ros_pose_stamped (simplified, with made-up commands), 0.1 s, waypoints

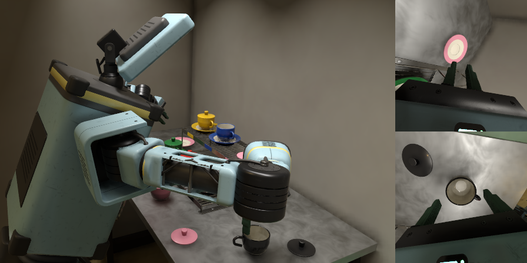R 420 -314 101, 0 -1 -100, -94 -33 0, 100. L 501 531 167, 64 26 -72, 67 27 69, 23. Base. Camera -167 -974 666, 47 82 -32, 87 -49 3
right_pose: {position: {x: 0.4197, y: -0.3144, z: 0.1014}, orientation: {x: 0.815, y: -0.579, z: 0.004, w: 0.002}}
right_gripper: {position: 0.1002}
left_pose: {position: {x: 0.5011, y: 0.5312, z: 0.1669}, orientation: {x: 0.519, y: 0.770, z: 0.309, w: 0.207}}
left_gripper: {position: 0.0227}
base: {forward: 0.0000, left: 0.0000, turn_left: 0.000}

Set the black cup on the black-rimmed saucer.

right_pose: {position: {x: 0.4199, y: -0.3149, z: 0.0698}, orientation: {x: 0.816, y: -0.578, z: 0.003, w: 0.003}}
left_pose: {position: {x: 0.5013, y: 0.5312, z: 0.1670}, orientation: {x: 0.519, y: 0.770, z: 0.309, w: 0.207}}
base: {forward: 0.0000, left: 0.0001, turn_left: 0.000}
